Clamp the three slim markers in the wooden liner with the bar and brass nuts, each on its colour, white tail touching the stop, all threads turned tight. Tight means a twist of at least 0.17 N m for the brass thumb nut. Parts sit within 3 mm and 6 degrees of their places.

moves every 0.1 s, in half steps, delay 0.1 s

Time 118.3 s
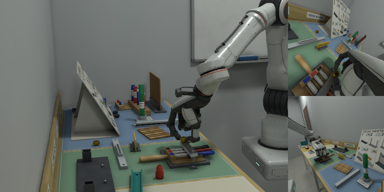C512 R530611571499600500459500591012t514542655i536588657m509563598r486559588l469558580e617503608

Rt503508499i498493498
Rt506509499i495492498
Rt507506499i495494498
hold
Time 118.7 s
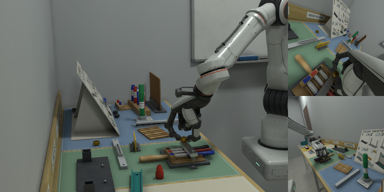C512 R531611571499600500459500591001t510550655i539580655m509563598r486559588l469558580e617503608

Rt507504498i495496498
Rt509504497i495496497
Rt510504497i494497497
Rt511505497i494496497
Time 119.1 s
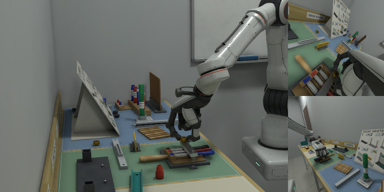C512 R530611571499600500459500591004t513548655i535582657m509563598r486559588l469558580e617503608

Rt510506497i494495497
Rt509507497i495495497
Rt507508497
Rt503500499i498501500
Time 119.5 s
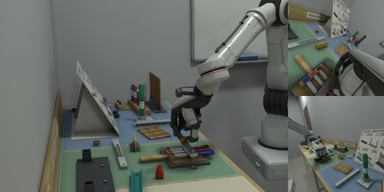C512 R531611571499600500459500591008t523545655i527585656m509563598r486559588l469558580e617503608

Rt502497499i499504500
Rt502496499i500505500
Rt498497500i502503500
Rt490499500i508500500
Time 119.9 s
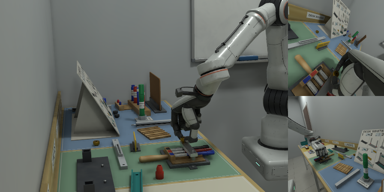C512 R530611571499600500459500591013t526542654i525588656m509563598r486559588l469558580e617503608

Rt485503500i513497500
Rt485506500i513494500
Rt492507500i507494499
Rt500508500i500493499
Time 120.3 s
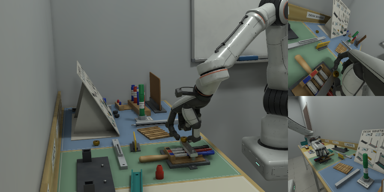C512 R530611571499600500459500591010t511543654i538587657m509563598r486559588l469558580e617503608

Rt506509499i496492498
Rt507509498i495492498
Rt507505498i496495498
Rt507504498i496496498
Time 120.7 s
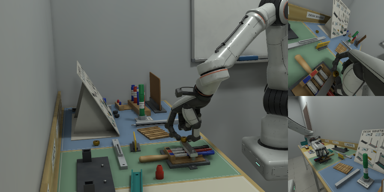C512 R531611571499600500459500591000t511550655i538580656m509563598r486559588l469558580e617503608

Rt508504498i495496497
Rt509504498i494497497
Rt510505497i494497497
Rt511505497i494496497
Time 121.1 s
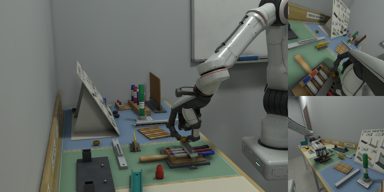C512 R531611571499600500459500591004t514547655i534582656m509563598r486559588l469558580e617503608

Rt511506497i495495497
Rt509507497i496494497
Rt506508497
Rt502498499i499503500
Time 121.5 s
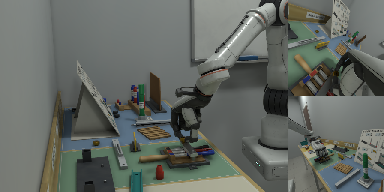C512 R531611571499600500459500591008t524544655i526585656m509563598r486559588l469558580e617503608

Rt501496499i499505500
Rt499496500i500505500
Rt494498500i506502500
Rt487502500i512498500
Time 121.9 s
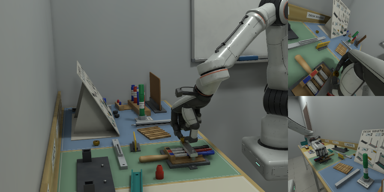C512 R530611571499600500459500591014t525541654i525589656m509563598r486559588l469558580e617503608

Rt485505500i514495500
Rt489507500i509494500
Rt497507499i502493499
Rt504509499i497492498
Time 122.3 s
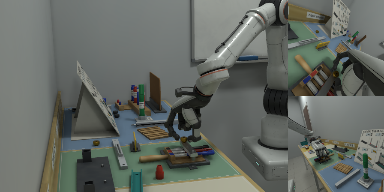C512 R530611571499600500459500591008t509545654i540585656m509563598r486559588l469558580e617503608

Rt506509498i495491497
Rt507506499i496494498
Ri496496498
Rt508504498i496496498
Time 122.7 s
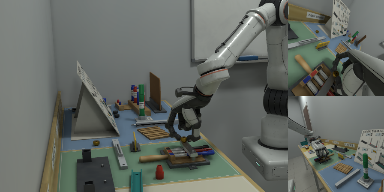C512 R531611571499600500459500591000t511550655i538580656m509563598r486559588l469558580e617503608

Rt509504497i495497497
Rt510504497i494497497
Rt510505497i493496497
Rt510506497i494495497
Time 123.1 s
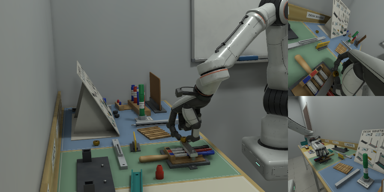C512 R531611571499600500459500591005t515547655i533583656m509563598r486559588l469558580e617503608

Rt510507497i496494497
Ri498494498
Rt504499499i499501500
Rt502496500i499505500
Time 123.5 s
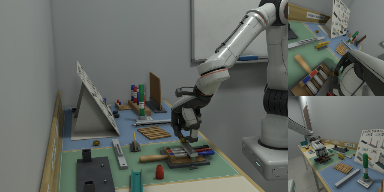C512 R531611571499600500459500591009t525544655i526585656m509563598r486559588l469558580e617503608

Rt501496500
Rt496497500i503503500
Rt489501500i510499500
R502500501t485504500i514496500
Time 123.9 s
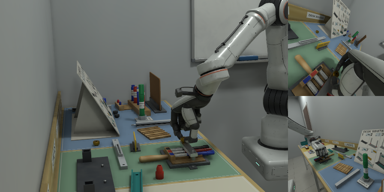C512 R530611571499600500459500591015t525540655i526590656m509563598r486559588l469558580e617503608

Rt486506500i512494500
Rt494507499i506494499
Rt501508499i498493498
Rt506509498i495491497
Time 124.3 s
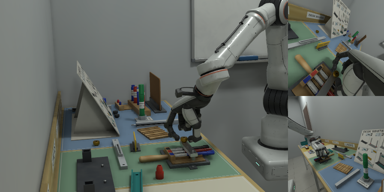C512 R530611571499600500459500591006t508546654i541584656m509563598r486559588l469558580e617503608

Rt507507499i495493498
Rt506505499
Rt507504498i496496498
Rt508504498i495496498
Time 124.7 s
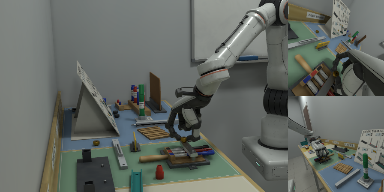C512 R531611571499600500459500591001t511550655i538580656m509563598r486559588l469558580e617503608

Rt509504497i494497497
Rt510504497i493496497
Rt511505497i494496497
Rt510506497i495495497
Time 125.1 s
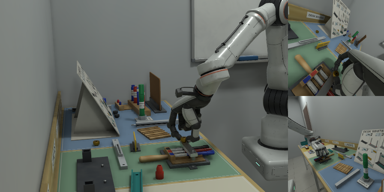C512 R531611571499600500459500591007t518546655i530584657m509563598r486559588l469558580e617503608

Rt508507497
Rt504500500i498500500
Rt502497500i499503500
Rt501496500i499505500
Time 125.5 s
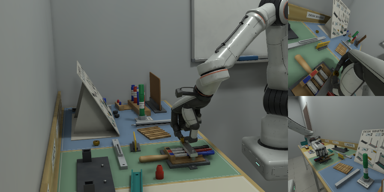C512 R531611571499600500459500591009t525544655i526586656m509563598r486559588l469558580e617503608

Rt498496500i501503500
Rt492499500i507501500
Rt486503500i512497500
Rt485506500i513494500
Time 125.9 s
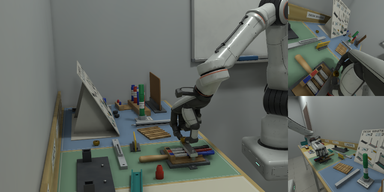C512 R531612571499600500459500591015t523540655i528590657m509563598r486559588l469558580e617503608

Rt490507499i508494499
Rt498507499i501493499
Rt504509499i496492498
Rt507509498i495491497
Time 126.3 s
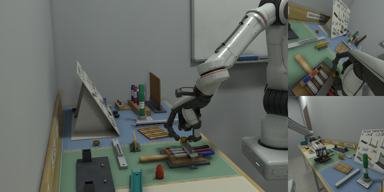C512 R531611571499600500459500591004t508548654i540583656m509563598r486559588l469558580e617503608

Rt507505499i496495498
hold
Rt508504498i495496497
Rt509504497i494496497
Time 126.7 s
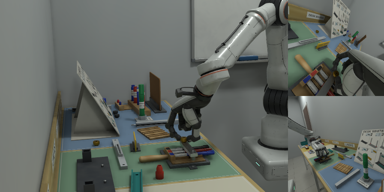C512 R531611571499600500459500591001t511549655i537581656m509563598r486559588l469558580e617503608

Rt510504497i494496497
Rt510505497i494496497
Rt510506497i495495497
Rt509507497i496494497
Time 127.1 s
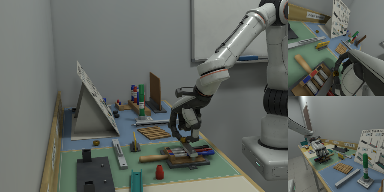C512 R531611571499600500459500591007t518546655i531584657m509563598r486559588l469558580e617503608

Rt507507497i498494497
Rt503498500i498502500
Rt502495500i499505500
Rt500495500
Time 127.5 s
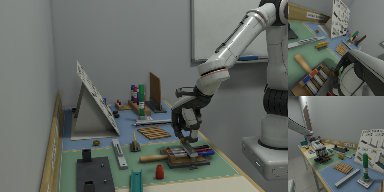C512 R531612571499600500459500591009t525544655i525586657m509563598r486559588l469558580e617503608

Rt495497500i505502500
Rt488501500i511499500
Rt485505500i514495500
Rt488507500i511494500
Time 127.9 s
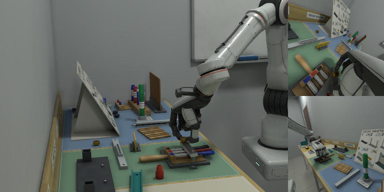C512 R530611571499600500459500591015t520540655i531590657m509563598r486559588l469558580e617503608

Rt495507499i504493499
Rt502508499i497492498
Rt506509498i495491497
Rt507506499i496494498
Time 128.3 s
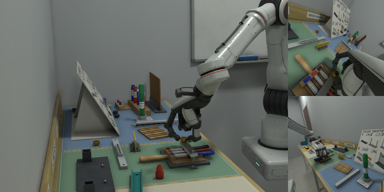C512 R531611571499600500459500591002t509549654i540581656m509563598r486559588l469558580e617503608

Ri496495498
Rt507505498i496496497
Rt507504498i495496497
Rt508504497i494496497
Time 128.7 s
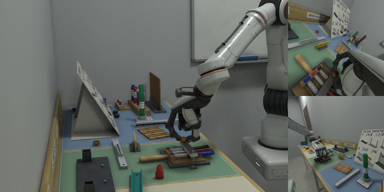C512 R531611571499600500459500591002t512549655i537581657m509563598r486559588l469558580e617503608

Rt509505497i494496497
Rt509505497i495495497
Rt508506497i496495497
Rt507507497i497494497
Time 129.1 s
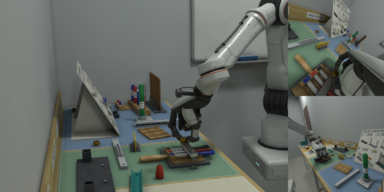C512 R531612571499600500459500591007t519545655i530584657m509563598r486559588l469558580e617503608

Rt503499500i498501500
Rt501496500i499504500
Rt500495500i500505500
Rt497497500i503503500
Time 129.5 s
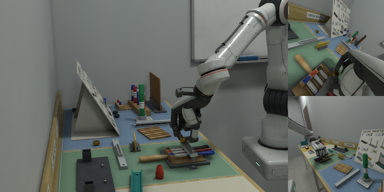C512 R531611571499600499459500591011t522543655i527587657m509563598r486559588l469558580e617503608

Rt493500500i508500500
Rt489504500i511496500
Rt489506500i511494500
Rt494506499i505494499
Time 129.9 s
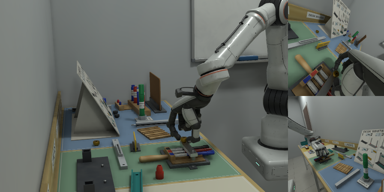C512 R531611571499600500459500591013t515542655i536588657m509563598r486559588l469558580e617503608

Rt501507499i499493498
Rt505509498i495492497
Rt506509498i495492497
Rt506506499i496495498
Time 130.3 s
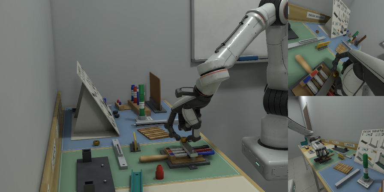C512 R531612571499600500459500591001t510549654i539580655m509563598r486559588l469558580e617503608

hold
hold
Rt506505498i497495498
hold
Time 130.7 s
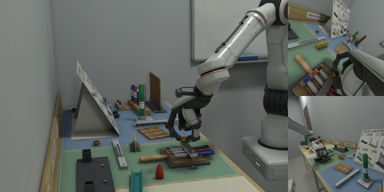C512 R531611571499600500459500591001t511550655i538580656m509563598r486559588l469558580e617503608

Rt506505498
Rt506505498i497495497
hold
hold
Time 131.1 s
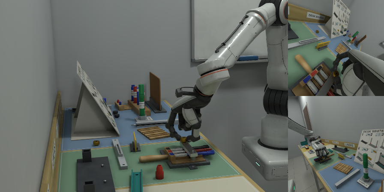C512 R531611571499600500459500591002t513549655i537581657m509563598r486559588l469558580e617503608

Rt499498500i501503500
Rt498496500i503505500
Rt498496500
Rt497498500i502502500
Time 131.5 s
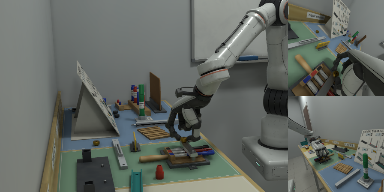C512 R531611571499600500459500591006t512547655i538584656m509563598r486559588l469558580e617503608

Rt497501500i502499500
Ri502498500
Rt499503500i501498500
Rt502504499i499496499
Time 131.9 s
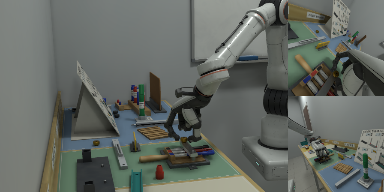C512 R531612571499600500459500591007t508546655i541584656m509563598r486559588l469558580e617503608

Rt505507498i496493498
Rt506509498i494492497
Rt506506499
Ri497495498
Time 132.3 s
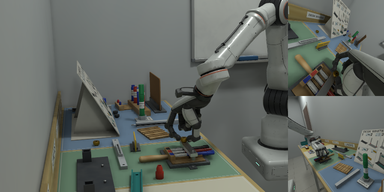C512 R531612571499600500459500591000t511550654i538580656m509563598r486559588l469558580e617503608

hold
hold
Rt505505498
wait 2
Rt505505498i496495497
hold
Rt504505498i498495498
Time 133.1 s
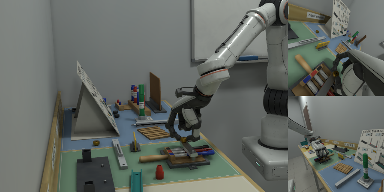C512 R531611571499600500459500591001t512549655i537581656m509563598r486559588l469558580e617503608

Rt500501499i501499499
Rt498497500i504503500
Rt498496500i502505500
Rt502495500i498506500
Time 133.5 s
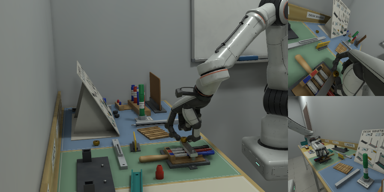C512 R531611571499600500459500591004t510548655i539582656m509563598r486559588l469558580e617503608

Rt508494500i492506500
Rt512495500i488505500
Rt501500500i499500500
Rt499501500i500501500m500500502r500500501
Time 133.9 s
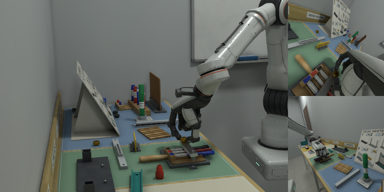C512 R531611571499600500459500591014t519541655i530590656m509563598r486559588l469558580e617503608

Rt505500500i495502500m500499507r500498505l500500502
Ri493503500
Rt506505500i495497500l501498504
Rt502506500
